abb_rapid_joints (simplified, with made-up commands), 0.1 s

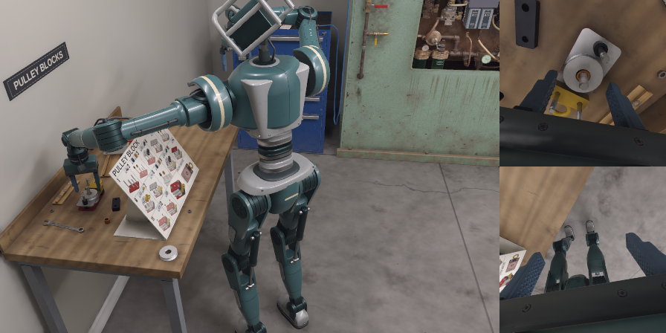R joints 114 38 -91 108 -67 98 -109, 396 -128 350, 0 0 -100, 0 -100 0, 110. L joints 96 90 -119 84 -87 67 -30, 343 593 74, 1 0 -100, 39 92 0, 67. Torso joints 489. Base. Camera -1119 850 1042, 69 -46 -56, -58 -81 -4
T_ROB_R: MoveAbsJ [114.5,37.8,-90.6,107.7,-67.0,97.6,-108.7], v10, fine, tool0;
T_ROB_R: g_MoveTo 110.0;
T_ROB_L: MoveAbsJ [96.3,90.1,-118.8,83.5,-87.2,67.2,-30.1], v10, fine, tool0;
T_ROB_L: g_MoveTo 67.0;
Set_torso [488.5];
Set_base [0.0,0.0,0.0];

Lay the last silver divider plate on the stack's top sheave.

T_ROB_R: MoveAbsJ [114.4,37.7,-90.7,107.5,-67.1,97.6,-108.8], v10, fine, tool0;
T_ROB_L: MoveAbsJ [99.1,90.9,-114.0,85.8,-88.5,74.5,-24.8], v300, fine, tool0;
T_ROB_L: g_MoveTo 80.0;
Set_base [-0.1,0.1,0.0];
